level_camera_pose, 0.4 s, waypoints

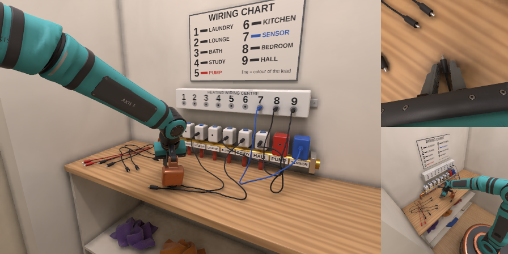R -90 348 754, -10 88 46, 98 0 20, 22. Camera 366, -1 25 97, 100 2 0
R478587439490588546598500520022

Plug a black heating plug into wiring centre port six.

R478587439490588546598500520000
